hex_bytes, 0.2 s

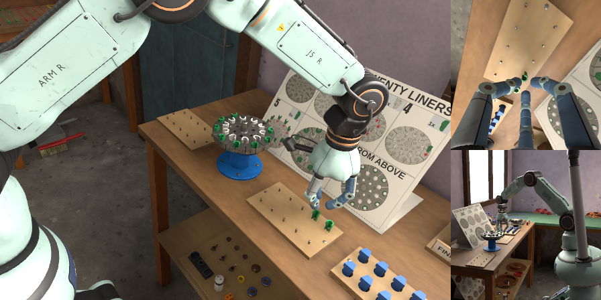R 236 499 511, 0 100 0, 79 0 61, 19, tips 0 -17 146, 15 9 147, -15 9 147. Base. Camera 568, 4 60 80, 100 -7 0

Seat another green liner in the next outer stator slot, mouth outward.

7F280586B800800800DDE800800800800800800800800800800800800
